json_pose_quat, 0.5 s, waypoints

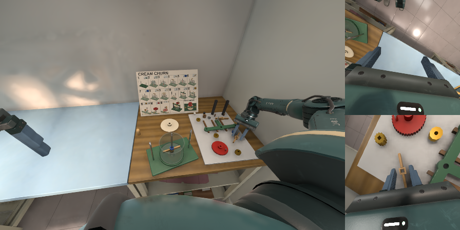R 336 -555 878, -20 46 -87, 92 39 0, 34. L 338 214 1201, 0 0 -100, 0 100 0, 110. Base. Camera 106 -35 1411, 69 -31 -66, -42 -91 0
{"right": {"position": [0.336, -0.555, 0.878], "rotation": [0.216, -0.534, -0.805, -0.141], "gripper": 0.034}, "left": {"position": [0.338, 0.214, 1.201], "rotation": [0.000, -0.001, 1.000, 0.000], "gripper": 0.110}, "base": [0.000, 0.000, 0.000]}

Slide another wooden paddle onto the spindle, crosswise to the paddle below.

{"right": {"rotation": [0.215, -0.534, -0.805, -0.141], "gripper": 0.002}}
